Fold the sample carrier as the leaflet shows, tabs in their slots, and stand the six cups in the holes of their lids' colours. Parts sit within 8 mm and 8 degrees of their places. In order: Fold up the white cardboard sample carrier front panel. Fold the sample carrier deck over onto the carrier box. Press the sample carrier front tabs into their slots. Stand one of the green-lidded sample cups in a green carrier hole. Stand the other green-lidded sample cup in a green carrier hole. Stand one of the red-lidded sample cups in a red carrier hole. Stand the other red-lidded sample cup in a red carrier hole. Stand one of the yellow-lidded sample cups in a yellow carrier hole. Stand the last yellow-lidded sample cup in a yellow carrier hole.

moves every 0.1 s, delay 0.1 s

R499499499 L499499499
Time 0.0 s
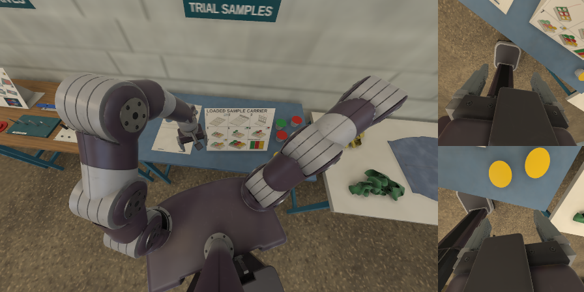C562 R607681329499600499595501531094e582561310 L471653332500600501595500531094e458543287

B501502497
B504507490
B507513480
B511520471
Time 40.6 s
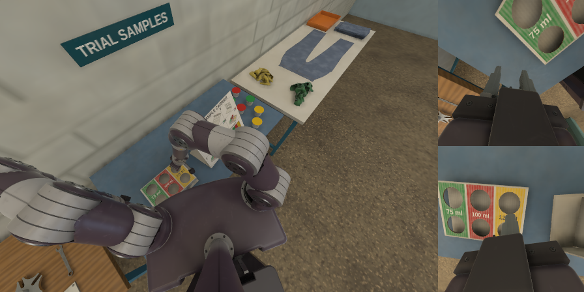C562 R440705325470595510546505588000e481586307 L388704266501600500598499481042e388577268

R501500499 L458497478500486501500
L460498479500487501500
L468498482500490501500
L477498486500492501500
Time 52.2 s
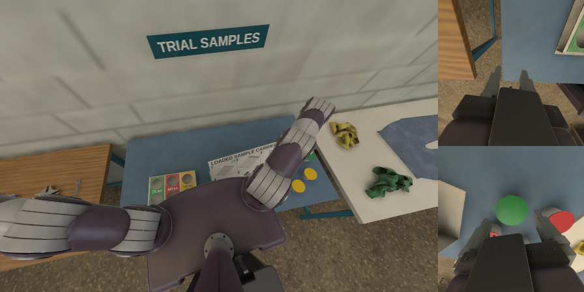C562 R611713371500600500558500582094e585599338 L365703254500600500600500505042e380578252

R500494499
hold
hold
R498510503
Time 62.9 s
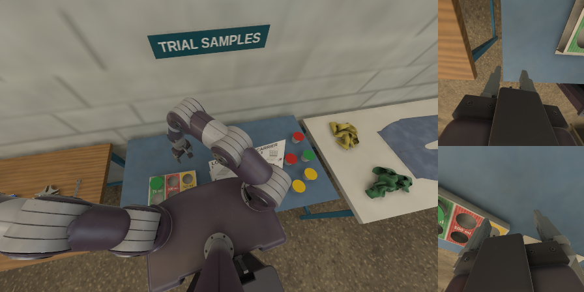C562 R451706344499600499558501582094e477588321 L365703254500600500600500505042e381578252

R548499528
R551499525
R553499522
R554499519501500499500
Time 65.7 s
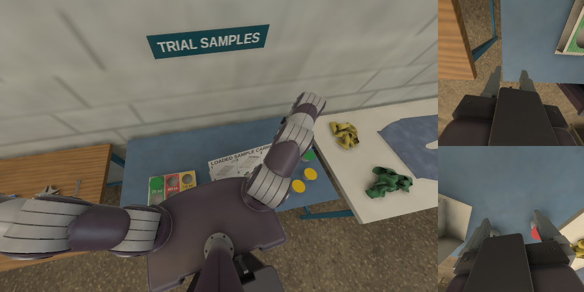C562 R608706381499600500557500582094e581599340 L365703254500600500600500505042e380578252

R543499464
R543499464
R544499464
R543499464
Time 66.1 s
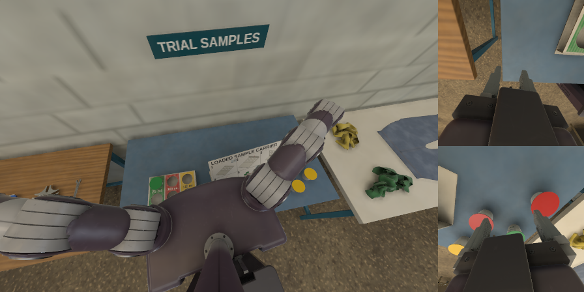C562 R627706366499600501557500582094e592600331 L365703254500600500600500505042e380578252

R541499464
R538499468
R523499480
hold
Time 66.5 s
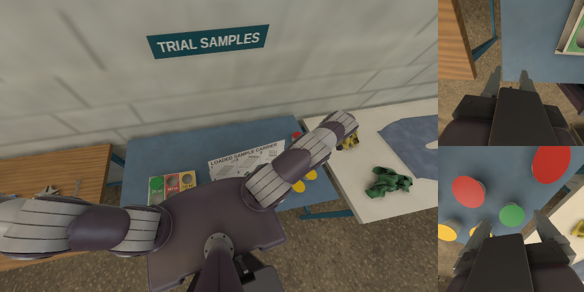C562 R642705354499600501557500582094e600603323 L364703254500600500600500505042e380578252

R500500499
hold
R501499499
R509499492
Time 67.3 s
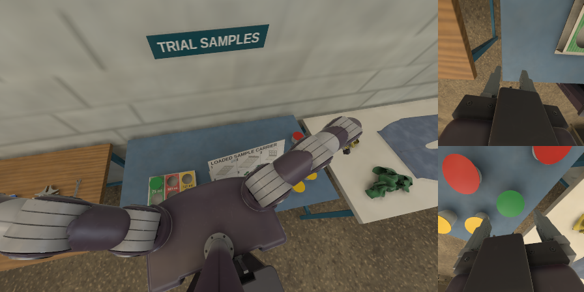C562 R647706350499600501557500582094e602605320 L364703254499600500600500505042e380578252

hold
hold
hold
R498500500
hold
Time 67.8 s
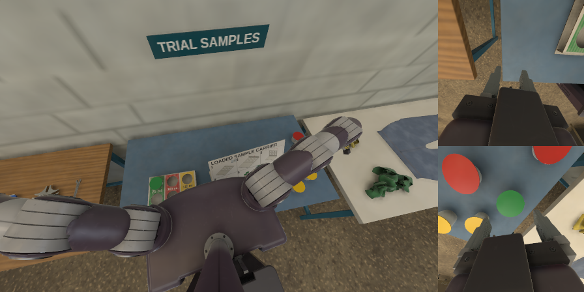C562 R647706350500600500557500582094e602605320 L365703254500600500600500505042e380578252

hold
hold
R497510501
R495522503
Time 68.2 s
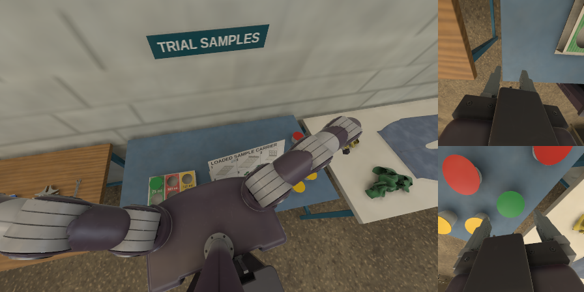C562 R647706350500600501557500582094e602605320 L365703254500600500600500505042e380578252

R495527504
R496525503
R498521502
R499517500
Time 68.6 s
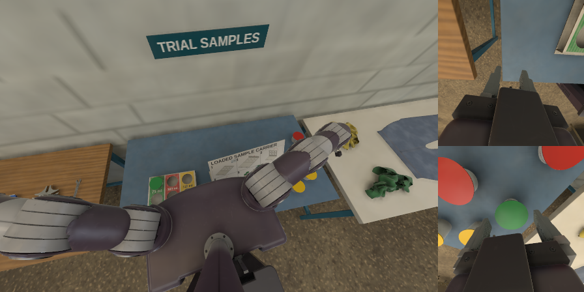C562 R645719351499600500557500582094e601617321 L364703254500600500600500505042e380578252

R499511499
R500506499
hold
hold
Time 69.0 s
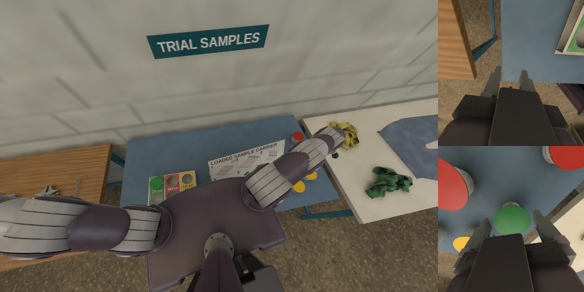C562 R645722351500600500557500582094e601621321 L365703254500600500600500505042e380578252

R499499500500500500476
hold
hold
R500499499
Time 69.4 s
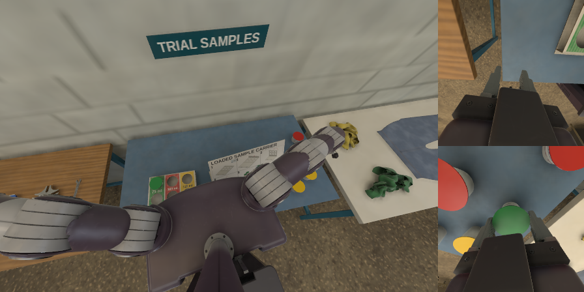C562 R645722351500600500557500582074e601621321 L365703254500600500600500505042e380578252

hold
R500499499500500499495
hold
R500499500500500500500
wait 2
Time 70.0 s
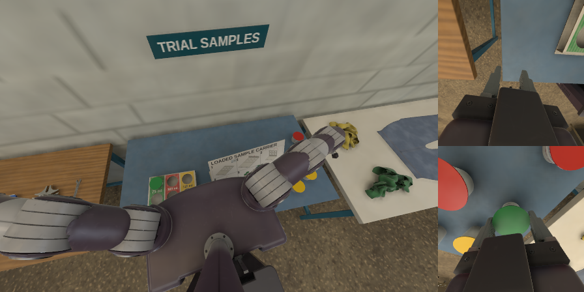C562 R645722351500600500557500582073e601621321 L365703254500600500600500505042e380578252

R499487499
R499473500
R496461504
R490457510
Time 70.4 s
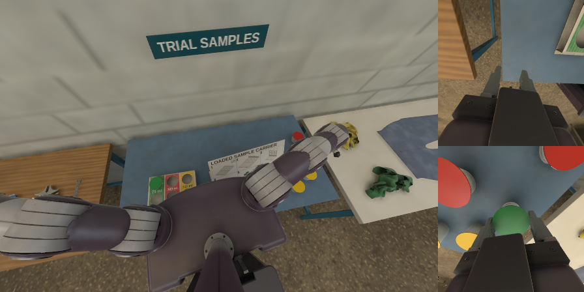C562 R645715352500600501557499582073e601610321 L364703254499600500600501505042e380578252

R480466522
R471480534
R466491540
R465497542
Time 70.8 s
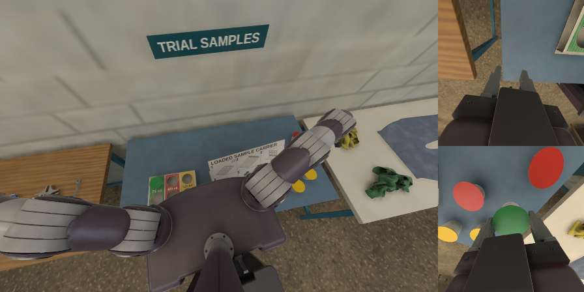C562 R637703361501600500557500582073e596601327 L365703254500600500600500505042e380578252

R465499542
R465499541
R465498540
R463499538
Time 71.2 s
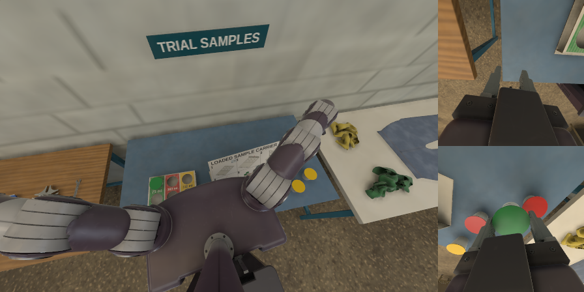C562 R620703381500600500557500582073e584604339 L365703254500600500600500505042e380578252

R459499533
R455499527
R451498518
R449498508
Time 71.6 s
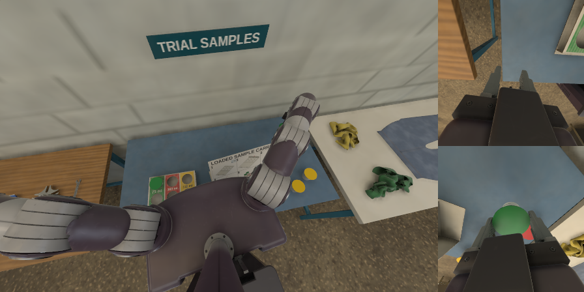C562 R602703394501600500557500582073e573604346 L365703253500600500600500505042e380578252

R448498497
R447499489
R448499484
R449498483
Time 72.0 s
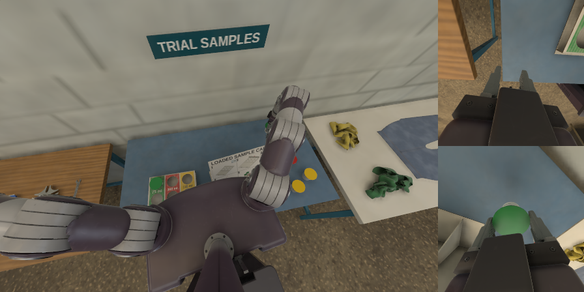C562 R579703393501600501557499582073e561593348 L365703253500600500600500505042e380578252

R449499482
R449499482
R450499482
R450499482
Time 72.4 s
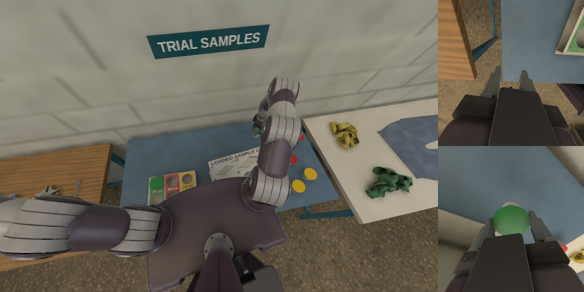C562 R557703385501600500557499582073e548586348 L365703253500600500600500505042e380578252

R449499482
R449499482
R449500482
R449500483500500502500
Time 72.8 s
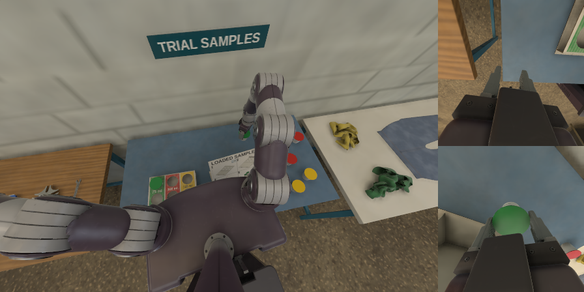C562 R535703378501600500557499582073e533582347 L365703253500600500600500505042e381578252

R449499483
R450499482
R450499482
R450499483
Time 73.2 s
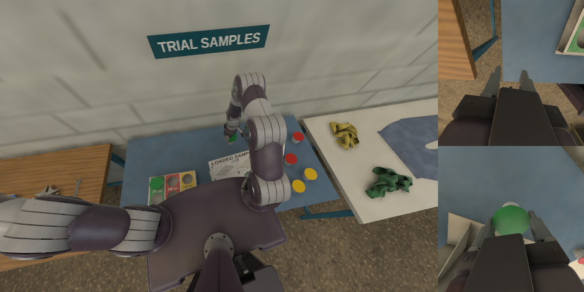C562 R515703371501600501558499582073e521581344 L365703253500600500600500505042e381578252

R449499483
R449500483
R449500483
R450499483
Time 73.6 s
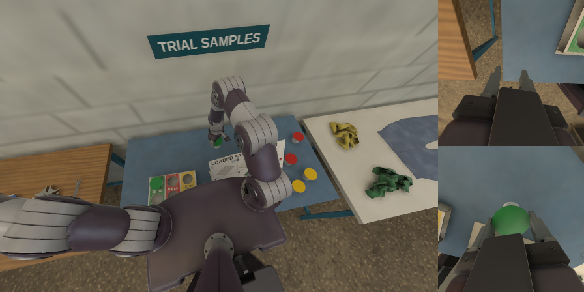C562 R493703364501600501558499582073e505581339 L365703254500600500600500505042e381578252

R450499483
R450499482
R449499482
R450499481
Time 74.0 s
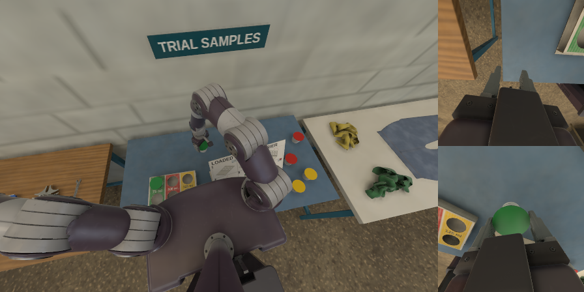C562 R468703355501600501557499582073e488584329 L365703254500600500600500505042e381578252

R452499478
R455499473
R458499468
R461499464
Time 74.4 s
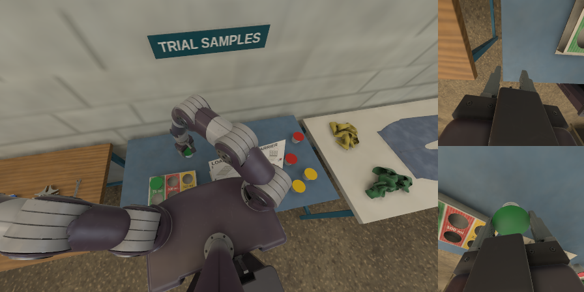C562 R448703345501600501557499582073e477588319 L365703254500600500600500505042e381578252

R467500459499499501500
R471499455
R474499452499500501500
R478499455
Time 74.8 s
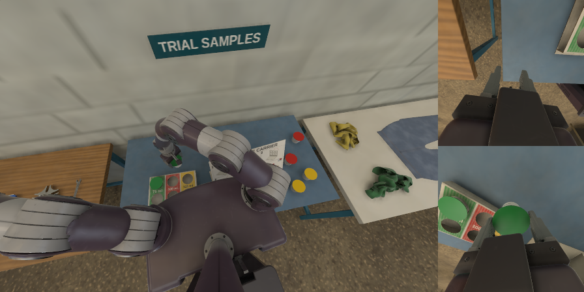C562 R434703327501600501557499582073e469589307 L365703254500600500600500505042e381578252

R487499472
R496499490
hold
hold
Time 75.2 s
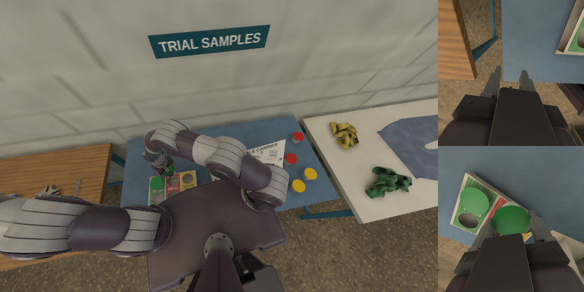C562 R429703317500600500557500582073e468589303 L366703254500600500600500505042e382578253

hold
hold
R502499499
R503499499
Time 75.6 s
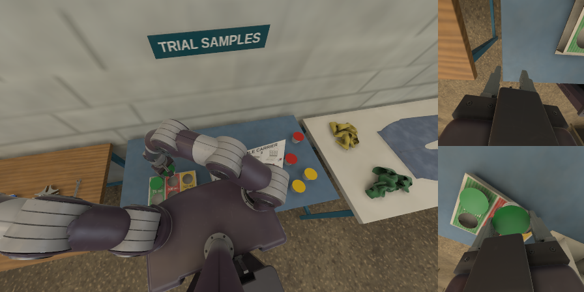C562 R429703317500600500557500582073e467589302 L365703254500600500600500505042e381578252

hold
hold
hold
hold
R491499478
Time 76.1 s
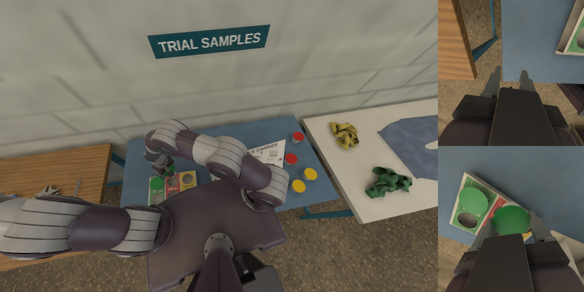C562 R429703317500600500557500582073e468589303 L365703254500600500600500505042e381578252

R481499458
R477500449
R478500450
R480500453
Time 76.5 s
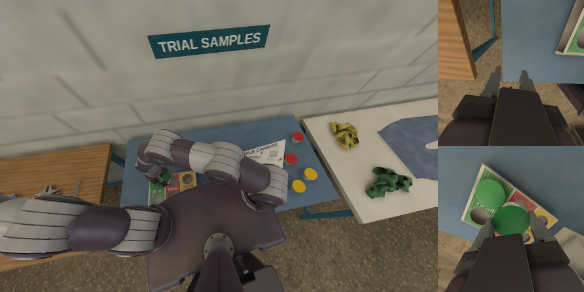C562 R422704303501600501557499582073e464591293 L365703254500600500600500505042e381578252

R480499456
R484499464
R489499473
R495499485
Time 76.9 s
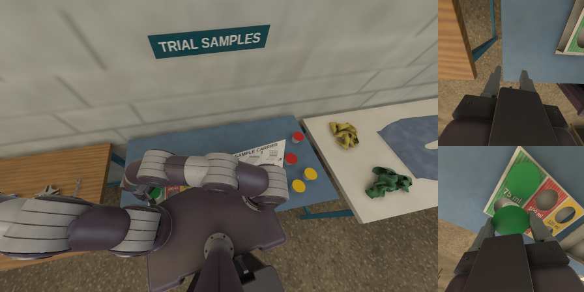C562 R414704285501600501557499582073e461595282 L366703254500600500600500505042e382578253

R499499495
hold
hold
hold
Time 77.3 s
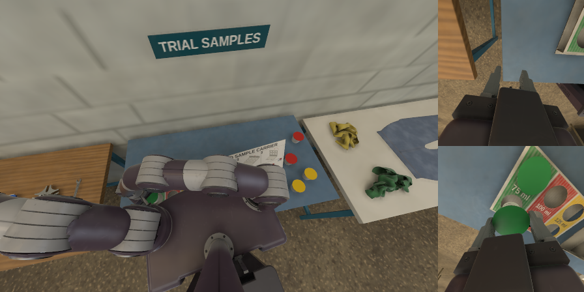C562 R412704281500600500557500582073e460596279 L366703254500600500600500505042e382578253

hold
R502509500
R502519501
R502521501
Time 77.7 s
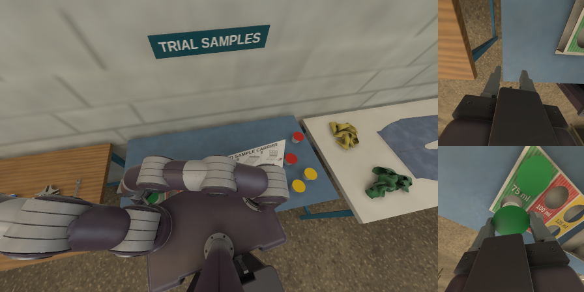C562 R413708281501600500557499582073e460599280 L365703254500600500600500505042e381578253

R501519500
R502519500
R502519500
R501516500
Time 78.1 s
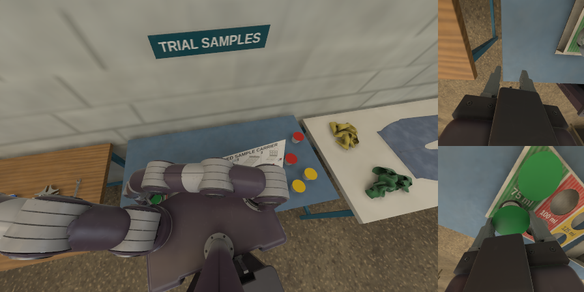C562 R413717281501600500557499582073e459607280 L366703254500600500600500505042e382578252

R501513499
R501507499
R502502500500500501512
hold
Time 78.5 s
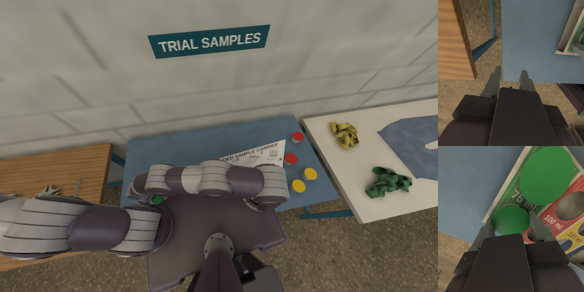C562 R413721281500600500557500582073e459611279 L366703254500600500600500505042e382578252

R501498500500500500500
hold
hold
hold
R502488500
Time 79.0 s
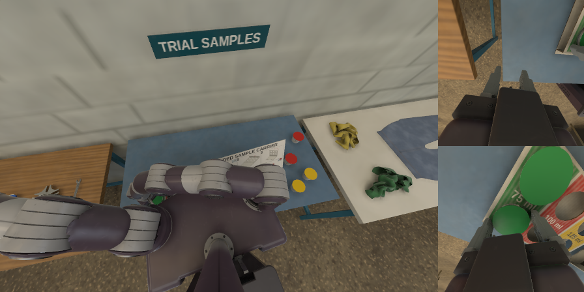C562 R413721281500600500557500582085e459611280 L365703254500600500600500505042e382578252

R502477500
R501471499
R501470499
R502474500
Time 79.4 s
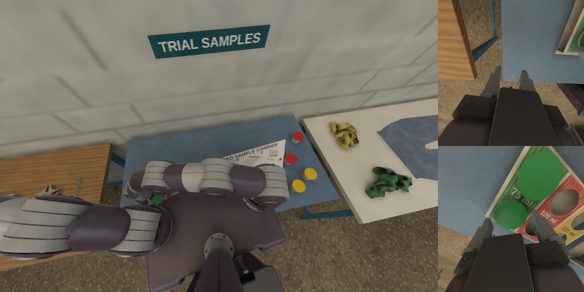C562 R413711281500600500557500582085e460600279 L365703254500600500600500505042e382578252

R502480500
R501489500
hold
hold
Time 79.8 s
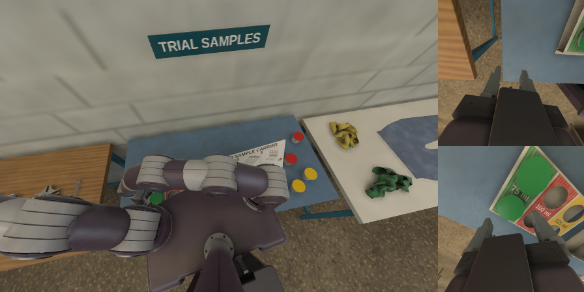C562 R413705281500600500557500582085e460596279 L365703254500600500600500505042e381578252

hold
hold
B499496499
B496484497
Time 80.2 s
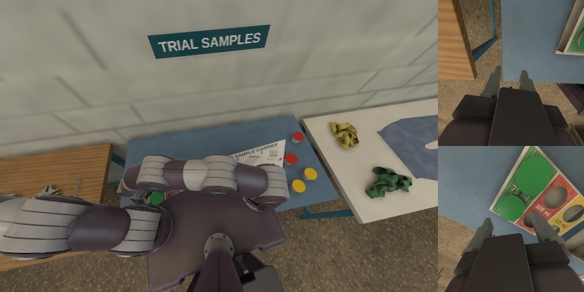C562 R413705281500600500557500582085e461596280 L366703254500600500600500505042e382578253

B493469495
R507497500 B491458493
B491456492
B492462493
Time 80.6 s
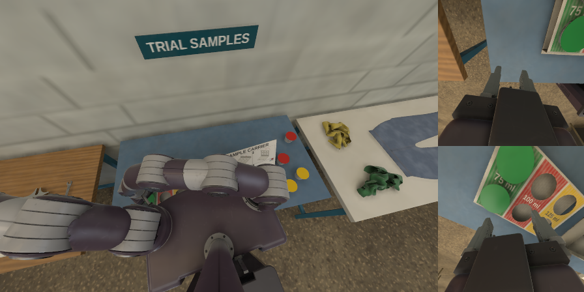C562 R413704282500600500557500582085e461595280 L366703254499600500600501505042e382577253

B494475495
hold
hold
hold
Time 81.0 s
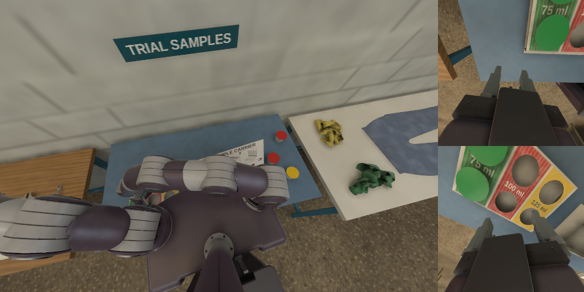C562 R411705281500600500557500582085e459597279 L364703254499600500600501505042e380578252

hold
hold
hold
hold
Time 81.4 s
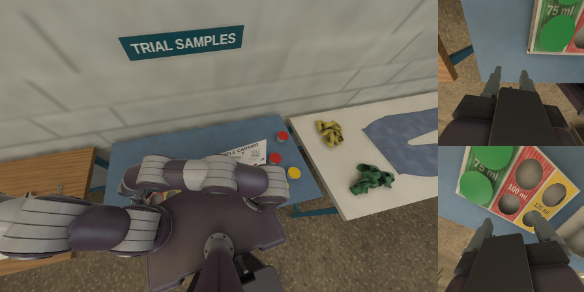C562 R413705281500600500557500582085e460596279 L366703254500600500600500505042e381577252

hold
hold
hold
R503499516500500500509
